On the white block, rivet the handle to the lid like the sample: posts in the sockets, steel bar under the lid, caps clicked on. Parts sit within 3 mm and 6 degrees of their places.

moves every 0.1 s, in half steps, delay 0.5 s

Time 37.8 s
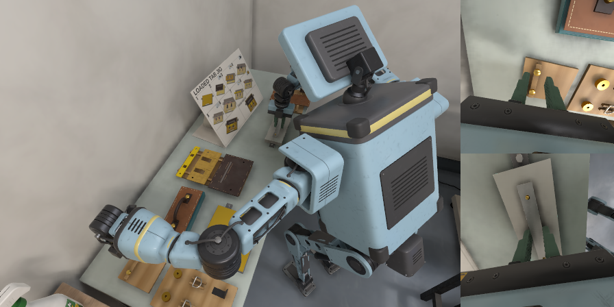C548 R548710481500600500593500463021e616634509 L412705329500600500591500459029e485646306

hold
hold
hold
R500492500
R501480502
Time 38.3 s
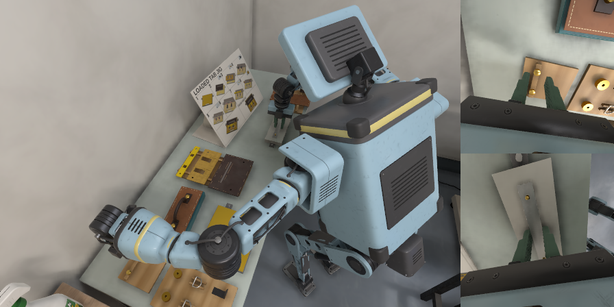C548 R548711481500600500593500463025e616634509 L412705329500600500591500459029e485646306

R507470519500512500500
R518468548500532500500
R529474572500548500540e548478512
R534484585500558500540
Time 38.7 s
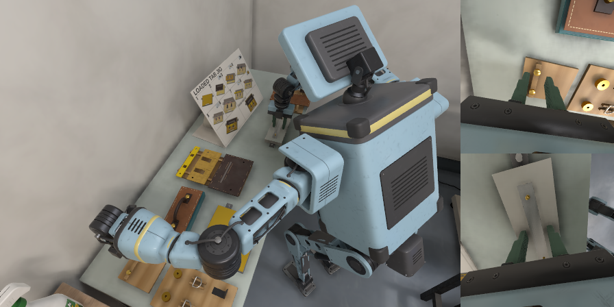C548 R548710481500600500593500463036e616634509 L412705329500600500591500459029e485646306

R537490590500562500540
R540496593500564500540
R537496593502562499536
R536496591502562499500
